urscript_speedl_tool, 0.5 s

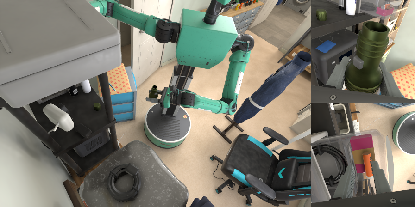R -310 637 769, 0 100 -1, 76 0 64, 29. L 61 723 565, -92 28 26, 27 2 96, 48. Camera 2021, 11 81 58, 99 -13 0

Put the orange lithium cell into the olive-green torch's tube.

speedl(in_tool([-0.003, 0.008, 0.041, 0.00, 0.00, 0.02]), a=5) # right
rq_move(194) # right
speedl(in_tool([0.000, 0.000, 0.001, 0.00, 0.00, 0.00]), a=5) # left
rq_move(166) # left
